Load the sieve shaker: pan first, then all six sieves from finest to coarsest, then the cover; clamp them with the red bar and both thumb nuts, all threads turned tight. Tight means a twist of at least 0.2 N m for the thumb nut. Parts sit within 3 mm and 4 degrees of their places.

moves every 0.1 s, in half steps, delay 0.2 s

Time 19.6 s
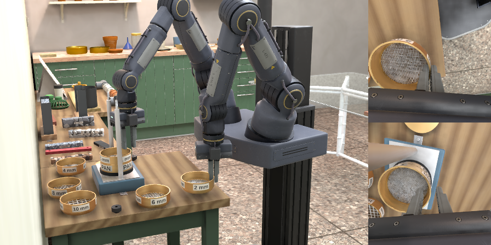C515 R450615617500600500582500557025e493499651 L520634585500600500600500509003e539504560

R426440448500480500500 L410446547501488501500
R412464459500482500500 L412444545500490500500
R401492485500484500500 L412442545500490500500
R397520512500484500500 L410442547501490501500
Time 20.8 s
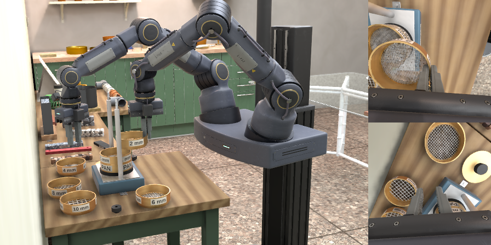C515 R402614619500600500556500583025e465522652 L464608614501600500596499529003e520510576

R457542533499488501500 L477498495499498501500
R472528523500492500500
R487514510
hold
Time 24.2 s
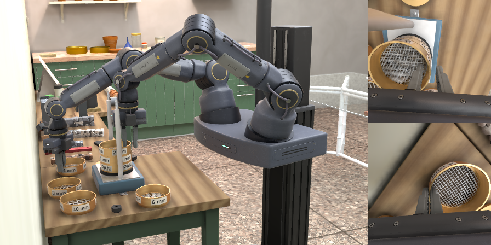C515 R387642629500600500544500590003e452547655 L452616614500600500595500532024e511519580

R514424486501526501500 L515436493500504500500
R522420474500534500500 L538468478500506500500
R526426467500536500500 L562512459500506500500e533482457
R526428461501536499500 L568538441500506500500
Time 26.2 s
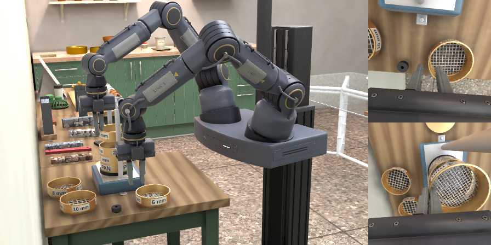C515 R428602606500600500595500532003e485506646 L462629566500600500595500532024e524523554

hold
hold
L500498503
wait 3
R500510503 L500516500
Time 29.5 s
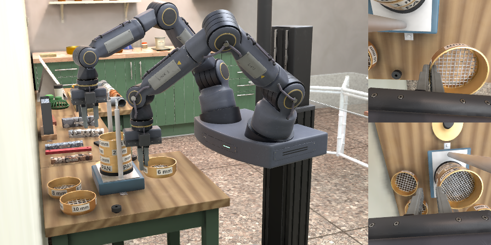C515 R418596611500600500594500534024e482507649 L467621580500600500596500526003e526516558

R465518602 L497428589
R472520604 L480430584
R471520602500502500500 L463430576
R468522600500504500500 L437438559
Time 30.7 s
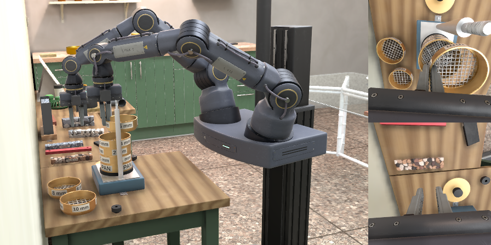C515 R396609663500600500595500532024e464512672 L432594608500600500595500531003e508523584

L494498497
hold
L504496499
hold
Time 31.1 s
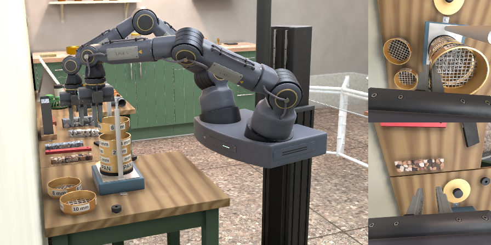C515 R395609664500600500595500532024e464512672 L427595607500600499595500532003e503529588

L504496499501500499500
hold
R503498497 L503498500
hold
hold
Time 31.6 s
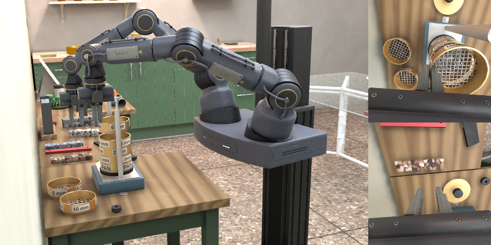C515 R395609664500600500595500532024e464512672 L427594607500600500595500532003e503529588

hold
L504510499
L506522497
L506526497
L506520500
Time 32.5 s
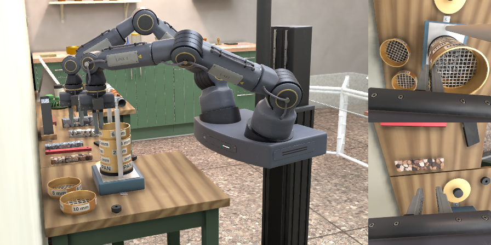C515 R395609663500600500595500532024e464512672 L428601607500600500595500532003e503531587

hold
L503502500500500500521
hold
hold
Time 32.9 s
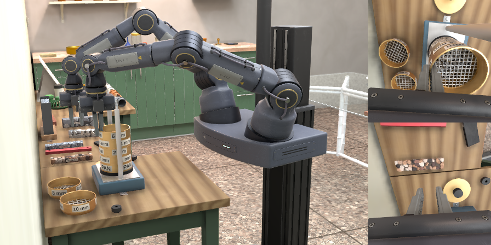C515 R396609663500600500595500532024e464512672 L428602606500600500595500532003e503531586

hold
hold
hold
hold
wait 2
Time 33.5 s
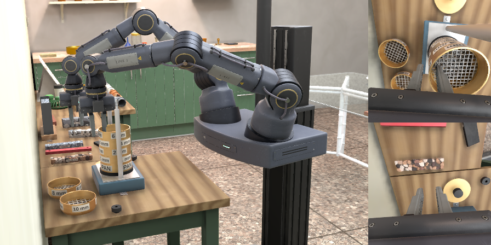C515 R395609663500600500595500532024e464512672 L428602607500600500595500532024e503531587

L504498499
L506498497
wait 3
R507502481 L504478499
R511508460 L503456497
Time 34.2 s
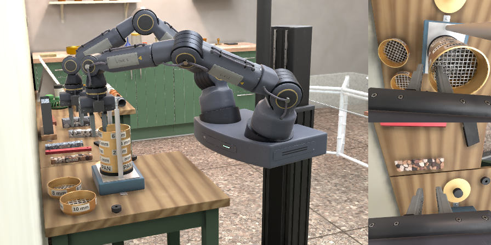C515 R395609663500600500595500532024e464512672 L428602606500600500595500532024e503531586

R517516433 L503436494
R520520416 L504432484500504500500
R521524403 L508436452500506500500
R521526403 L514454416500506500500
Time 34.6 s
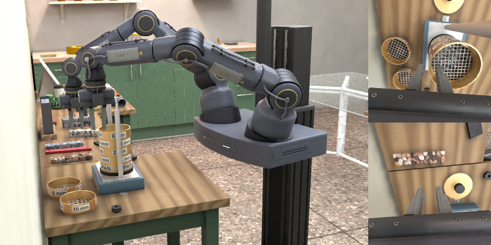C515 R397611656500600500595500532024e464513668 L428595606500600500595500532024e504528587

R522528396 L529470395500504500500
R519526396 L543486397500504500500e541476426
R519524399 L559500407
R521526401 L572512417
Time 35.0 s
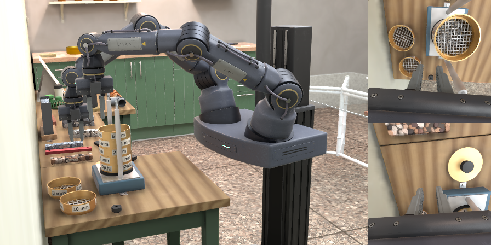C515 R401617635500600500595500532024e465518657 L431585591500600500596500528024e508524580

R524526401 L578526425
R525528402 L577542429500498500500
R527526409 L567558434500496500500
R531524419 L557566435500496500500
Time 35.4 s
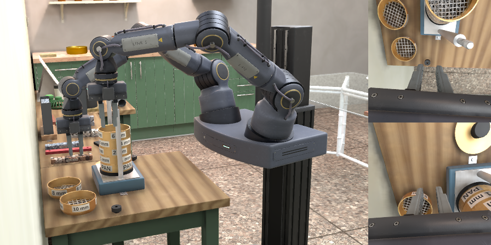C515 R405622614500600500595499532024e467526645 L444587572500600500596500527024e522516564

R527518440 L548568438500496500500
R521512461 L544564443500496500500
R510504481 L535550458500496500500
L525532474
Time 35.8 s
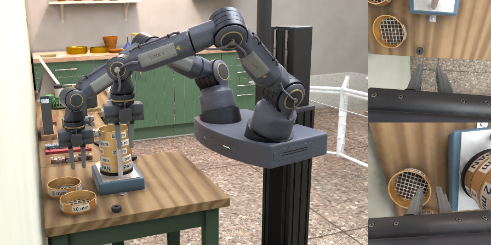C515 R411628597500600501595499532024e469534636 L457601558500600500595500530024e531515554

L514514488499498499500
hold
hold
hold
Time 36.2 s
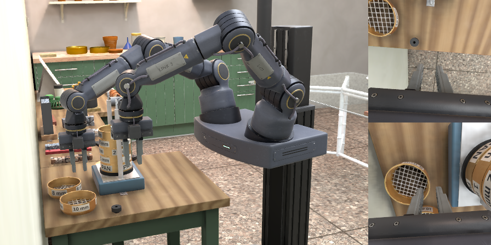C515 R412629594500600500595500532024e470535634 L462608552500600500595500532024e533516550

hold
R501498504 L500498503
hold
L500498503
R500498503
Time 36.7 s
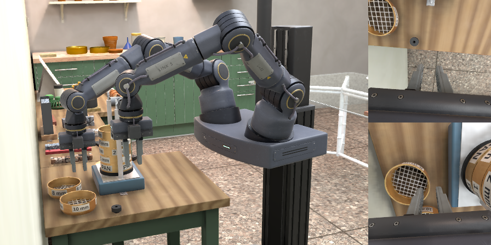C515 R412629594500600500595500532024e470535635 L462608552500600500595500532024e533516551

hold
hold
R501518501
R501536499
R501548499
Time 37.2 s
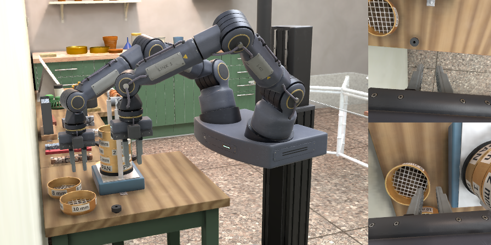C515 R412629594500600500595500532024e470535635 L462608552500600500595500532024e533517551

R501548501
R501544501
R501530501
R503516500
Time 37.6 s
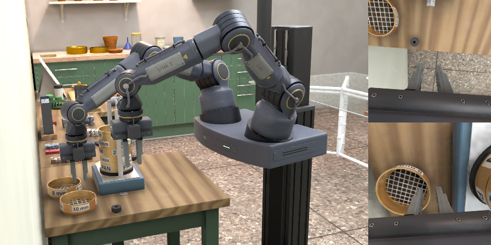C515 R412639594500600500595500532024e468541633 L462608552500600500595500532024e533517551

hold
R501498501
R500498503500498500476
hold
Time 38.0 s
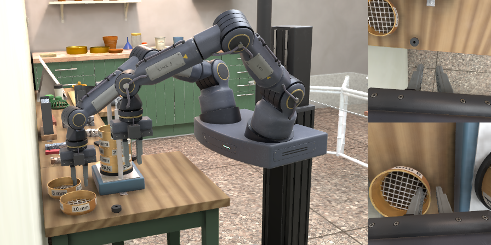C515 R412642594500600500595500532024e468544633 L462608552500600500595500532024e533516551

R501498501
hold
hold
hold
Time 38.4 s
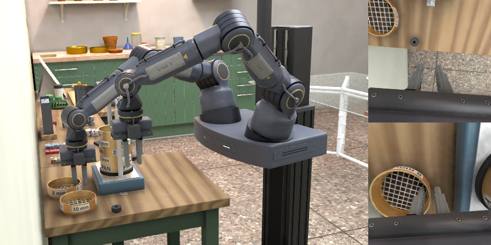C515 R412642594500600500595500533011e467544633 L462608552500600500595500532024e533516551

hold
hold
R503478503
R501456501
R500426500499498501500
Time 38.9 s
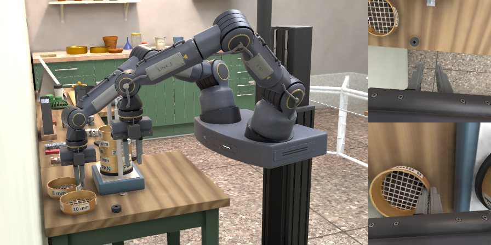C515 R412642594500600500595500533003e467544633 L462608552500600500595500532024e533516551

R501406501499494501500
R501392504
R504390507500496500500
R513388512
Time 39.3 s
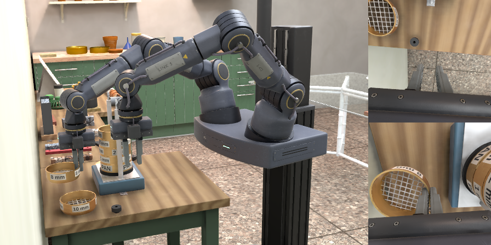C515 R412626594500600500594500535003e470535635 L462608552500600500595500532024e533516551

R522394518
R534394522
R547402529
R566416536501502501500
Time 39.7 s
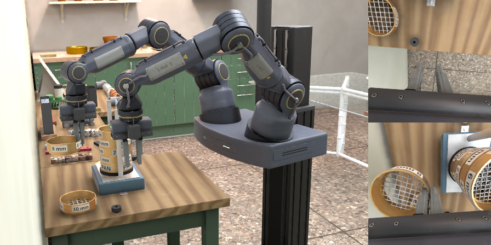C515 R415603597500600500593500536003e475521640 L462608552500600500595500532024e533516551

R579434542
R591462544500504500500
R597484546
R597500546500504500500
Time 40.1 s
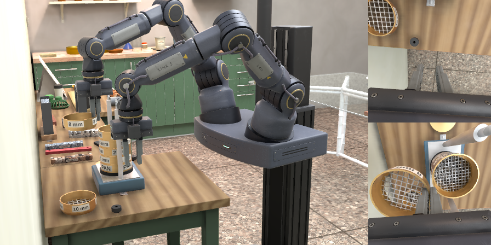C515 R429587604499600500594501535003e487504648 L462608552500600500595500532024e533517551

R588504541
R567504531
R544500520
R523500511501502499500
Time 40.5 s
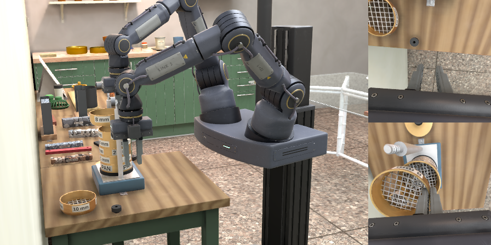C515 R448588613500600500594500533003e499492658 L462608552500600500595500532024e533517551

R507498504
R501498501500500500500
hold
R501500501
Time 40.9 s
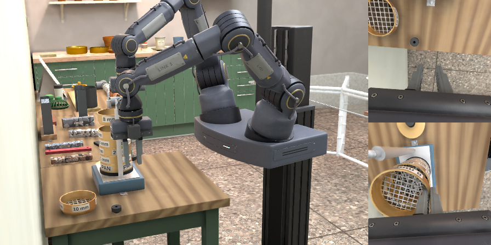C515 R452588615500600500595499532003e502490661 L462608552500600500595500532024e533517551

R501510501
R501522501
R501524501
R500520503
R500518500
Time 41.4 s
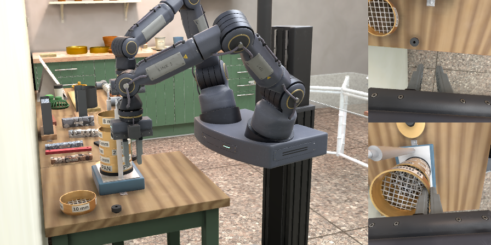C515 R452590615500600500595500532003e501491660 L462608552500600500595500532024e533517551

R501516501
R501508501
hold
hold
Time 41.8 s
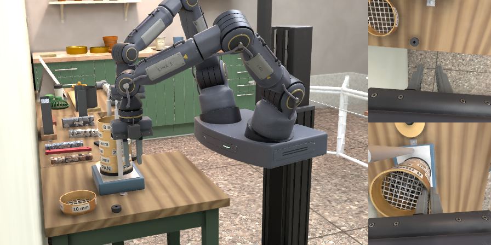C515 R452595615500600500595500533003e500492658 L462608552500600500595500532024e533517551

R501500501500500500521
hold
hold
hold
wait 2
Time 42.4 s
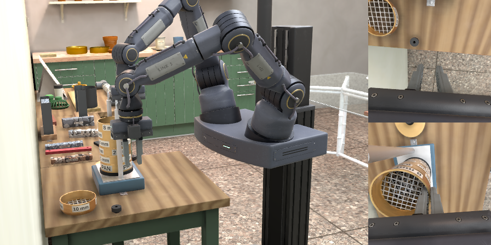C515 R452595615500600500595500532011e500492658 L462608552500600500595500532024e533517551

hold
hold
R501480501 L487508507500504500500
R501460501500502500524 L469520512500508500500
R501448501500506500500 L448534519500512500500
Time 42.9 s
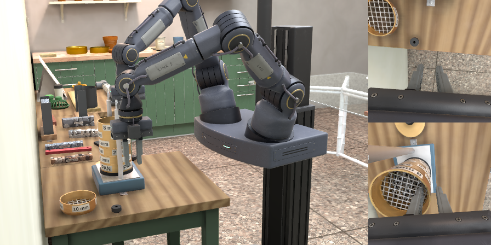C515 R452595615500600500595500532024e500492658 L462609552500600500595500532024e533517551

R501452504500510500500 L434542522499516501500
R502460513500516500500 L424550527499518501500
R503470525500522500500 L420552531500520500500
R506480542500528500500 L423548528500518500500
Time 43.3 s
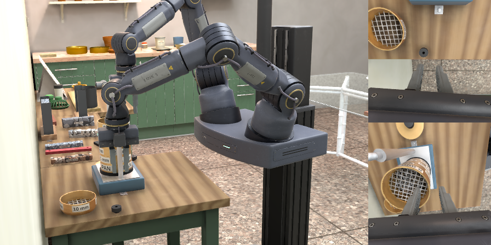C515 R452585615500600500596500527043e503490662 L450616556500600500597500522024e523525553

R505488558500534500500 L431544525499516501500
R497498569500536500500e513488529 L449532518500514503500
R487508577500538500500 L465522513500510503500
R467524574500536500500 L485508505
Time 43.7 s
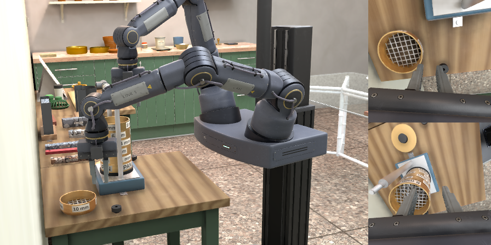C515 R452582625500600500600500506048e506487668 L434627561501600500600499510024e509541560

R448538572500536500500
R432552559501532501500
R427562544501526501500 L503500500500500500500
R434576531500522500500
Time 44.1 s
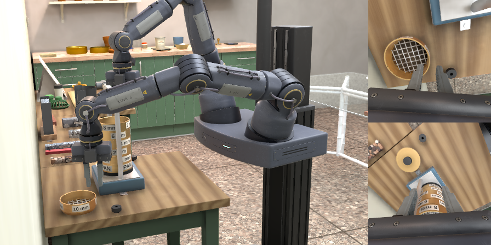C515 R444588640500600500598500479048e504487671 L431629562500600500600500507024e506546563

R442588525500518500500
R459596519500514500500
R473598516500512503500
R485598519500510503500
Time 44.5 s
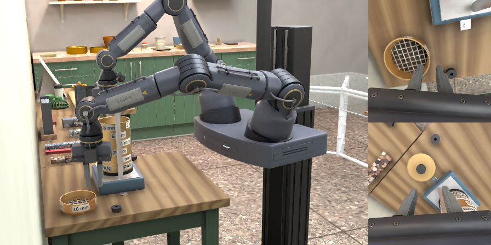C515 R430605646501600500593499464048e490495663 L431629562500600500600500507024e506546563

R490590521499508501500
R493568521499506501500 L501498501
R498542520500504500500
R500518511
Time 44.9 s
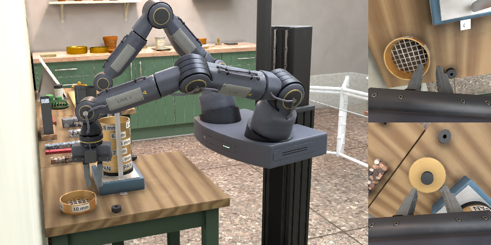C515 R426625650500600500590500457048e477505657 L431629562500600500600500507024e506546563

hold
L503498500
hold
R501498501
hold
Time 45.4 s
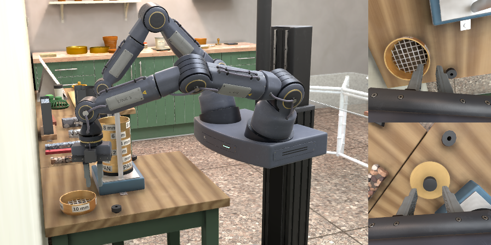C515 R425629652500600500590500456048e474508657 L431629562500600500600500507024e506546563

hold
L503498500
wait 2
L503516497
L501534496
L501548496
L501548499
L503542500
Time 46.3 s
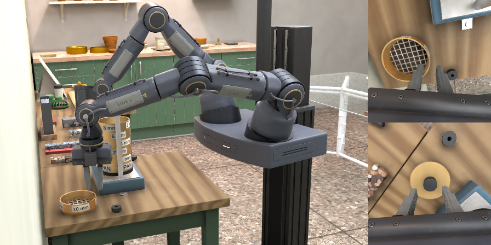C515 R425629652500600500590500456048e474508657 L431632561500600500600500507024e505548563

L503530500
L503516500
hold
hold
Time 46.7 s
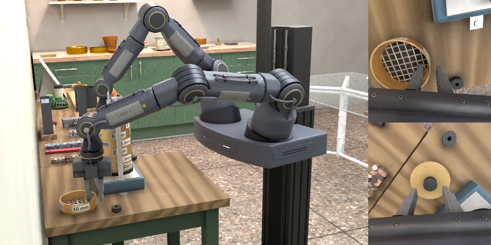C515 R425629652500600500590500456048e474508657 L431641561500600500600500507024e504554564

L501498501500500500476
hold
hold
hold
hold
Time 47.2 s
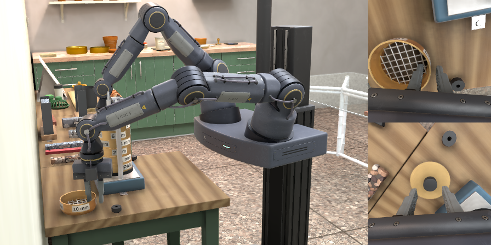C515 R425629652500600500590500456048e474508657 L430642561500600500600500507024e504554564

hold
L503498500
hold
hold
L503478500
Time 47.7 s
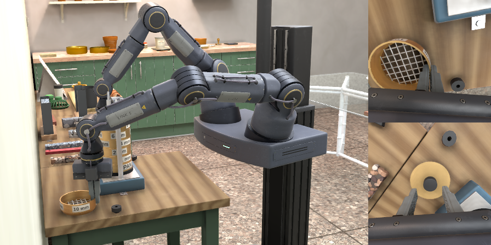C515 R425629652500600500590500456048e474508657 L430642561500600500600500507002e504554564

L501454501
L496424510
L492406520500498500500
L485398533e499466521
L480398544
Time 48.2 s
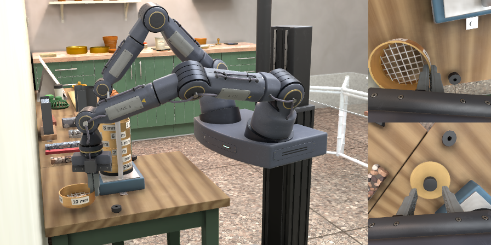C515 R425629652500600500590500456048e474508657 L430634562501600500600499507002e505549564

L481404548500498500500
L483400553
L490398554
L497400552500500503500
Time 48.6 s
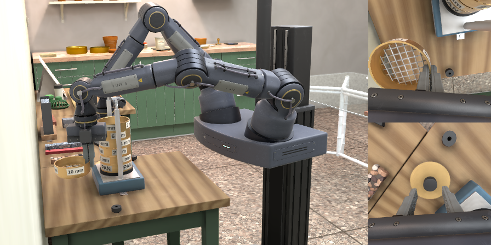C515 R425629652500600500590500456048e474508657 L426613570501600500600499508002e504542570

L509404554
L521406562
L538424570
L552442578
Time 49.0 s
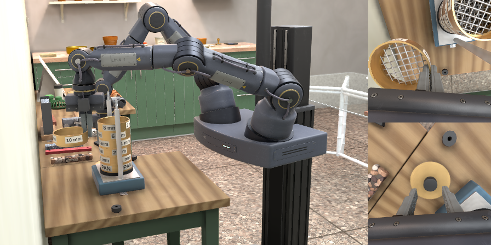C515 R425629652500600500590500456048e474508657 L425592581500600500600500509002e504533578

L568464582500502500500
L578482581
L579496568e544452486
L579500559
